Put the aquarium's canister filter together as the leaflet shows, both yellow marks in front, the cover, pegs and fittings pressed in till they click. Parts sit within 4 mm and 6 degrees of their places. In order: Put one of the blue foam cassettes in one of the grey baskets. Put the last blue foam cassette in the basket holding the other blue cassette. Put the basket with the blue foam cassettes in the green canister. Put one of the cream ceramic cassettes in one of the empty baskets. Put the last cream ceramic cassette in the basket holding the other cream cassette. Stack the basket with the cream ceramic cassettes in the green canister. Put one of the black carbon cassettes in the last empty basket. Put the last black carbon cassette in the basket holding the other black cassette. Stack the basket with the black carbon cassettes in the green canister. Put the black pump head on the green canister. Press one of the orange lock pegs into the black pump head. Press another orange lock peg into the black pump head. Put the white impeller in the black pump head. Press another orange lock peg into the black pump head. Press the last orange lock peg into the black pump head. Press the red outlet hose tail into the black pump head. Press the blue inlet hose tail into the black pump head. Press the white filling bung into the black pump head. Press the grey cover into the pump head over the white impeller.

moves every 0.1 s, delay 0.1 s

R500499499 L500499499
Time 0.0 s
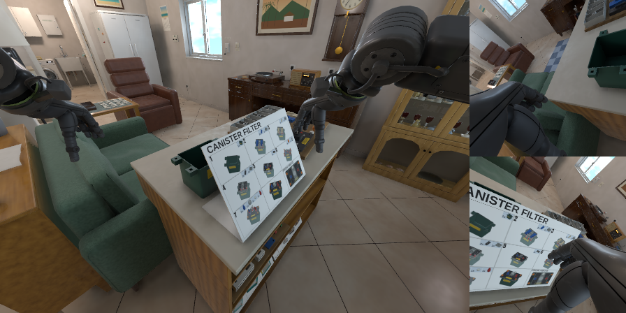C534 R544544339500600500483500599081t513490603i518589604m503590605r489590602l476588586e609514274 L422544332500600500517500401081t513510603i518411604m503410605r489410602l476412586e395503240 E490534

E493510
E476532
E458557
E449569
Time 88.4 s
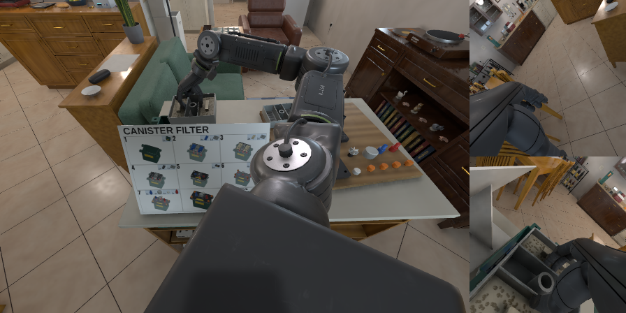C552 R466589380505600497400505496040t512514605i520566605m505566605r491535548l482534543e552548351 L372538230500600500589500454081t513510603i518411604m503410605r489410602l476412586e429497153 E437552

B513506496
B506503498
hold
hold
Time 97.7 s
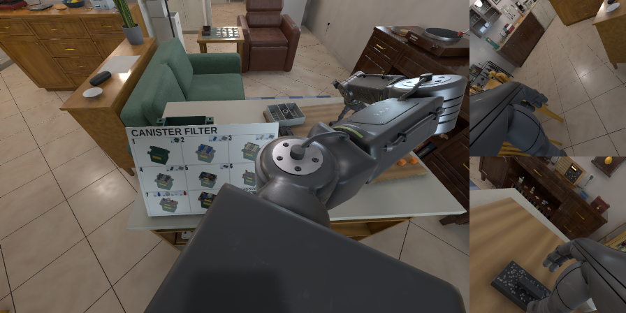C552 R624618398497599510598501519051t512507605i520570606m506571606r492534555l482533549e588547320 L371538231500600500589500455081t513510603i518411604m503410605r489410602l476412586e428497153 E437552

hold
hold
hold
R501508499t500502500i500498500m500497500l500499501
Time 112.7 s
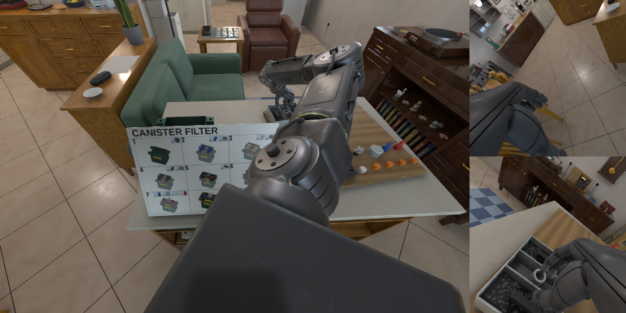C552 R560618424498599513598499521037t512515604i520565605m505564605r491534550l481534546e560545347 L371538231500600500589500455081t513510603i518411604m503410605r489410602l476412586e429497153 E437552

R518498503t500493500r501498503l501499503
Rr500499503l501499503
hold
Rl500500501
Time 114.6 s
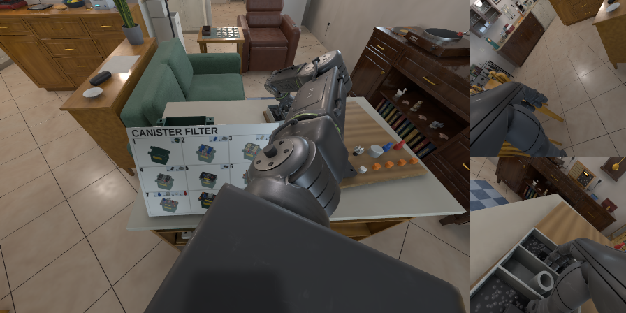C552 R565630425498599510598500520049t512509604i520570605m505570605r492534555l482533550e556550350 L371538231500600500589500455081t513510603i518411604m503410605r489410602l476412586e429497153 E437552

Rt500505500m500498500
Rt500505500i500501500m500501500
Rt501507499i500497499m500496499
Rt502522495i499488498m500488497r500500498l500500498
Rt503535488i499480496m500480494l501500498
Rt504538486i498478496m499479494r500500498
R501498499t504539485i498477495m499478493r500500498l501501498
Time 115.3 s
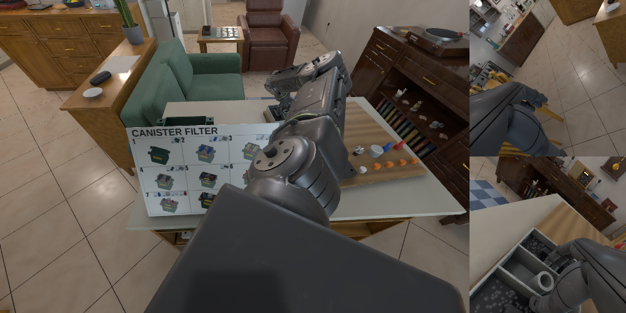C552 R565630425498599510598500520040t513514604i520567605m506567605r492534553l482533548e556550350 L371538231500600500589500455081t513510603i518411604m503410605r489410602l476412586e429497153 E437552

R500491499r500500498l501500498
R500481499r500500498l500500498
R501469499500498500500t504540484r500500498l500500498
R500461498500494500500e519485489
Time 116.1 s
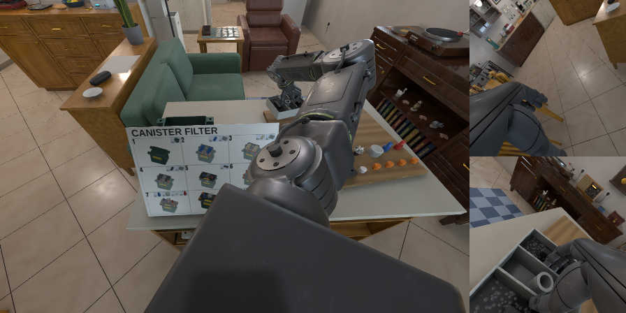C552 R562613424496599509592500538040t512514605i519566605m505566605r492534549l482533544e565541343 L371538230500600500589500455081t513510603i518411604m503410605r489410602l476412586e428497153 E437552

R474483487499476500500
R473485486499475500500
R472487485499476501500
R471488485499476501500
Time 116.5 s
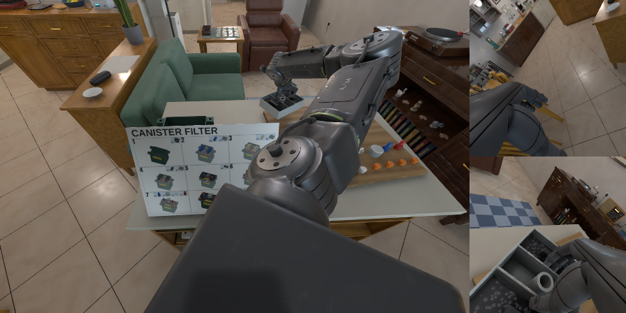C552 R553608420494600507578500563040t512514605i519566605m505566605r492535548l482534544e570536339 L371538230500600500589500455081t513510603i518411604m503410605r489410602l476412586e429497153 E437552

R471490485499476501500
R471490485499475500500
R470491485499475500500i499479495r500501499l500501499
R470490485499476500500
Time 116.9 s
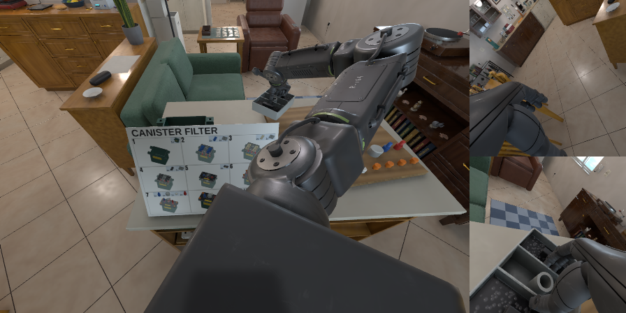C552 R542606415493600504556501583040t512514605i520566605m505566605r492535547l482534543e573533335 L371538231500600500589500455081t513510603i518411604m503410605r489410602l476412586e429497153 E437552

R470490485499476500500
R471490486500476500500
R471491486500475500500
R471491486499476500500
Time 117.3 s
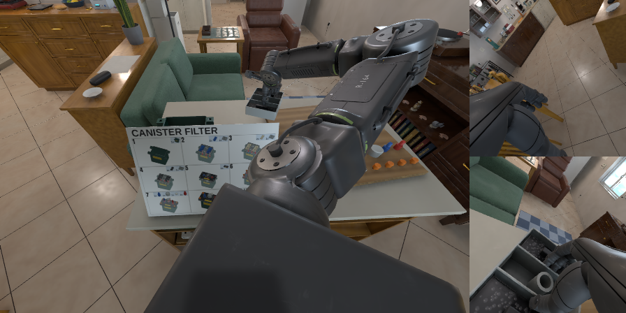C552 R532603410492600501531501595040t512514605i520566605m505566605r492535547l482535543e575532333 L371538231500600500589500455081t513510603i518411604m503410605r489410602l476412586e429497153 E437552

R471491485499476500500
R471490485499476500500
R470490485500476500500
R470490485499476500500
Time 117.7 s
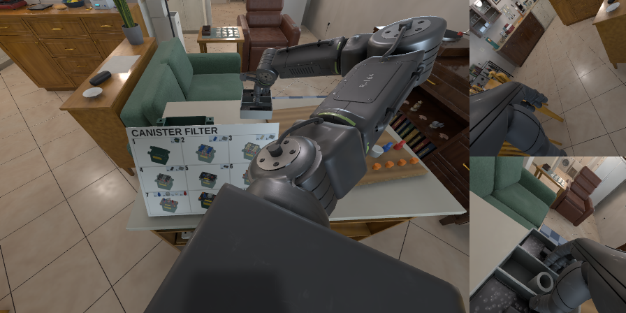C552 R522600406493600498502502600040t512514605i520566605m505566605r492535547l482535543e575531333 L371538231500600500589500455081t513510603i518411604m503410605r489410602l476412586e429497153 E437552

R470491485499476500500
R470490485499475500500
R471491485500475500500
R471490485500476500500
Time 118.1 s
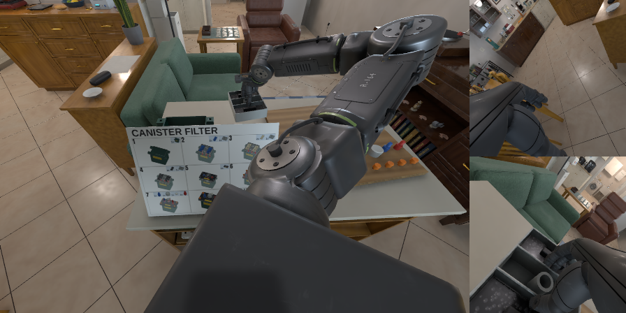C552 R512598401495600495474503596040t512514605i520566605m505566605r492535547l482535543e575530333 L371538231500600500589500455081t513510603i518411604m503410605r489410602l476412586e429497153 E437552

R471490485500476500500e497507505
R470490485500476500500
R470490485500476500500
R470491485500476500500
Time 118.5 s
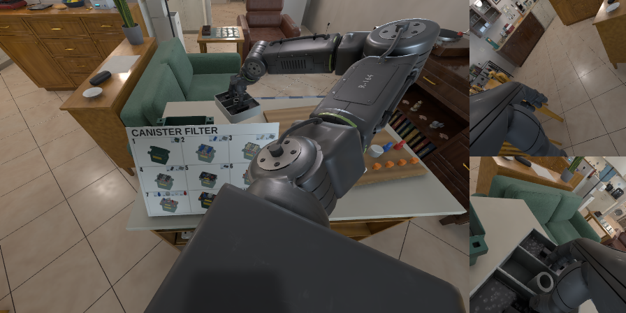C552 R501595396497600494447503585040t512514605i520566605m505566605r492535547l482535543e573532335 L371538231500600500589500455081t513510603i518411604m503410605r489410602l476412586e429497153 E437552

R471490485500476500500
R471491485500476500500
R470490485500476500500
R470491485500475500500
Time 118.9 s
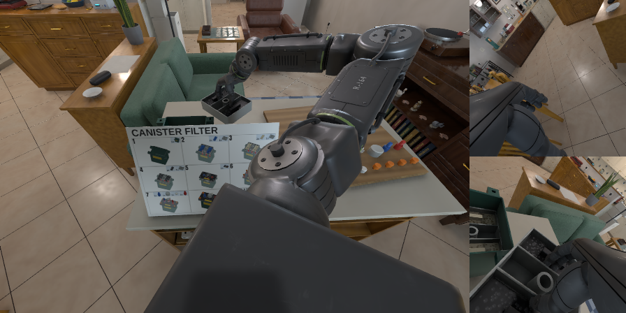C552 R491593392500600494426504567040t512514605i520566605m505566605r492535547l482535543e570535338 L371538231500600500589500455081t513510603i518411604m503410605r489410602l476412586e429497153 E437552

R470491485500475500500
R470492485500476500500
R470493484500476499500
R470494484501476499500
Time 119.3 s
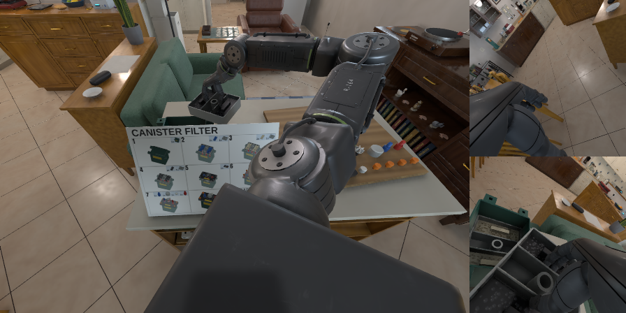C552 R481590387502600494410504543040t512514605i520566605m505566605r492535547l482535543e565540343 L371538231500600500589500455081t513510603i518411604m503410605r489410602l476412586e429497153 E437552

R470496484501476500500
R470499485501476500500
R472503485500477500500
R475506487500478500500
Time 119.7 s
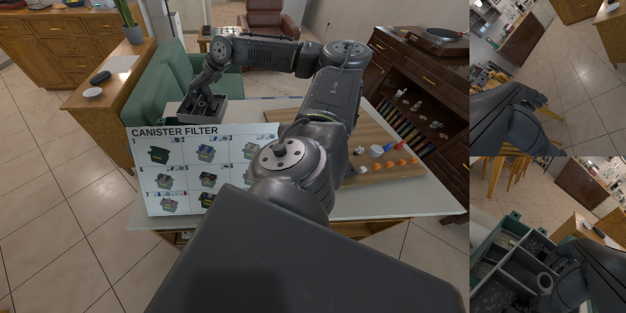C552 R471591383504600496401505515040t512514605i520566605m505566605r492535547l482535543e558545349 L371538231500600500589500455081t513510603i518411604m503410605r489410602l476412586e429497153 E437552

R481508489500482500500
R487509492501486500500
R493506494t505541483r499501500
hold
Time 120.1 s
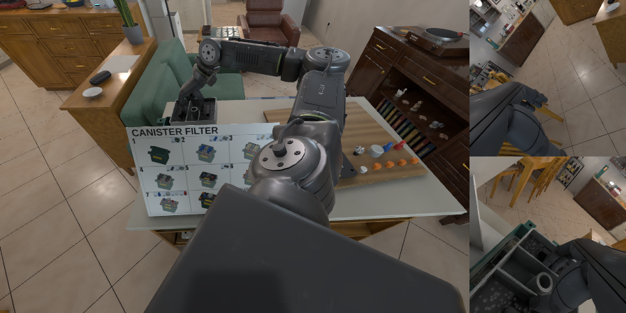C552 R465594380505600497400505497040t512514605i521566605m505566605r492536547l482535543e553548351 L371538230500600500589500455081t513510603i518411604m503410605r489410602l476412586e429497153 E437552

R500499498500499500500
hold
hold
hold
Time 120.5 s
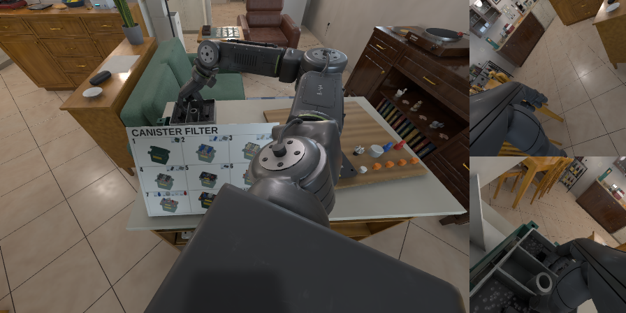C552 R465594380505600497400505496040t512514605i521566605m505566605r491536547l482535543e552548351 L371538230500600500589500455081t513510603i518411604m503410605r489410602l476412586e429497153 E437552

R494499495501500500500
R488500491
R481501487502500500500
R478501485502500500500
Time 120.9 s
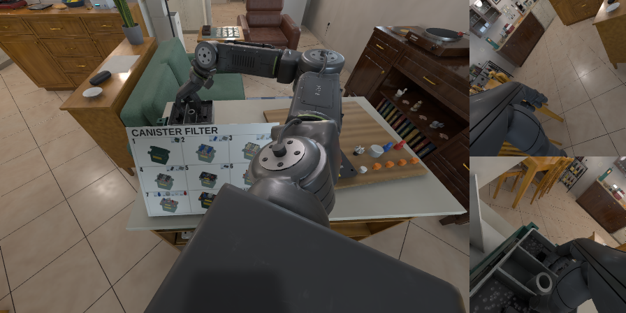C552 R461595378506600498400506496040t513514605i521566605m505566605r491536547l482535543e550549352 L371538231500600500589500455081t513510603i518411604m503410605r489410602l476412586e429497153 E437552

R479501486503500500500
R483501489
R490503492
R496505496
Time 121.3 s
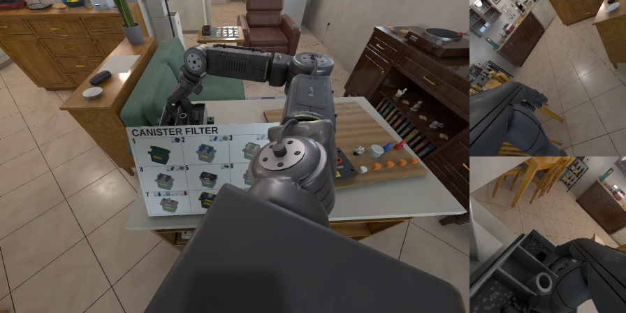C552 R455596375506600500400506496040t513514605i521566605m505566605r491536547l482535543e546551354 L371538231500600500589500455081t513510603i518411604m503410605r489410602l476412586e429497153 E437552

R499506497
R500505498
R498502497
R497500495
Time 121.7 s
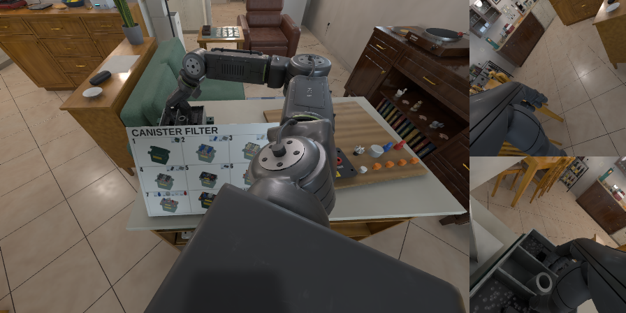C552 R455599374506600500400506497040t513514605i521566605m505566605r491536547l482535543e546552354 L371538230500600500589500455081t513510603i518411604m503410605r489410602l476412586e429497153 E437552

R496499494
R497499494
R499500496498500502500
R501502498496500503500
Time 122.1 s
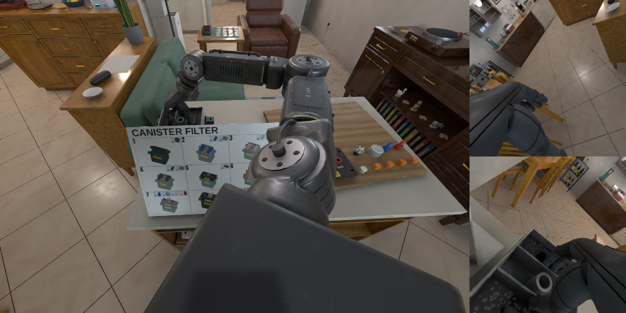C552 R453599373505600500400505496040t512514605i521566605m505566605r491536547l482535543e545552354 L371538230500600500589500455081t513510603i518411604m503410605r489410602l476412586e429497153 E437552

R502504500495500504500
R502506501495500504500
R502508501496500503500
R502512500
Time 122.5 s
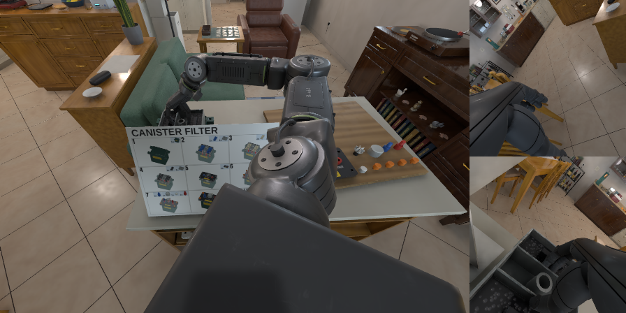C552 R454601373501600494400501496040t512514605i521566605m505566605r491536547l482535543e546552354 L371538230500600500589500455081t513510603i518411604m503410605r489410602l476412586e429497153 E437552

R502517500
R502521500t506541483i497478495m500480494
R502521500
R502518499
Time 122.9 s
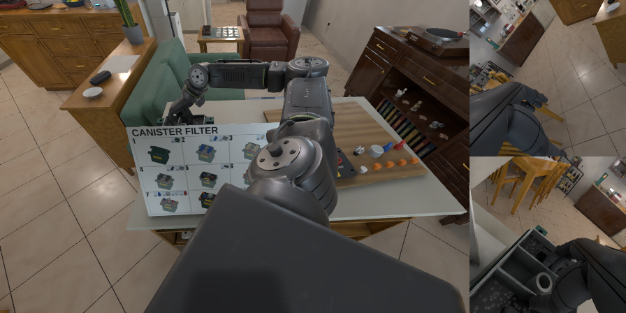C552 R454609374500600493400500496040t513514605i520566605m506566605r491536547l482535543e546554354 L371538230500600500589500455081t513510603i518411604m503410605r489410602l476412586e429497153 E437552

R501511499
hold
hold
hold
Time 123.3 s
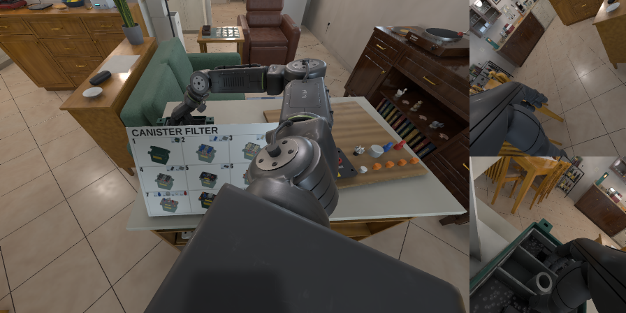C552 R454612374500600493400500496040t513514605i520566605m506566605r491536547l482535543e545554354 L371538231500600500589500455081t513510603i518411604m503410605r489410602l476412586e429497153 E437552

hold
Rt504532490i498483497m499484496
R501497499t501511498i499494499m500494499
R501492499t500499500i500501500m500501500
R501485499500499500500t500499500i500501500
R502473499501496500500t500499500i500502500m500502500
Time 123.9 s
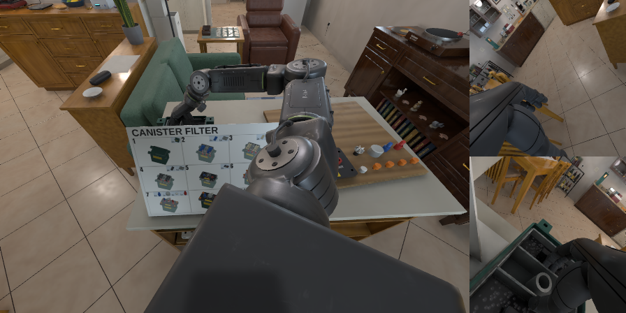C552 R454610374500600493400500496043t513512605i520568605m506568605r491536547l482535543e546554354 L371538231500600500589500455081t513510603i518411604m503410605r489410602l476412586e429497153 E437552

R506466499503492500500t500498500i500503500m500502500
R520469501505487500500t500492500i500508500m500508500r500500501l500499501
R536476504506483501500t500488500i500513500m500512500r500498505l501498505
R549486506506481501500i500510500r500499504l500499504
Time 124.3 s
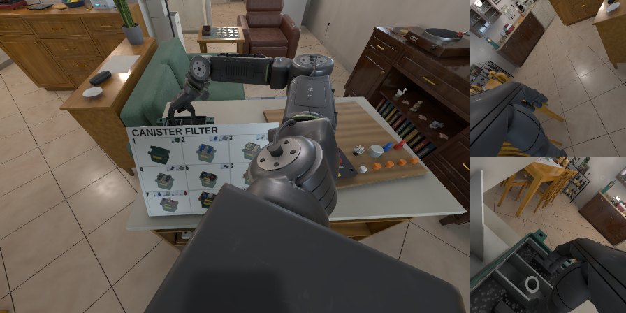C552 R460600375501600498401500483058t513505605i520576606m506575606r491536548l482534544e550550353 L371538231500600500589500455081t513510603i518411604m503410605r489410602l476412586e429497153 E437552

R555493507506480502500i500504500m500504500r500498506l501499503
R557498507506479502500t500498500i500498500m499499500l500500503e529482485
R557501508506479502500l501499503e527485484
R556505508506479503500t500501500r500500502e524490485
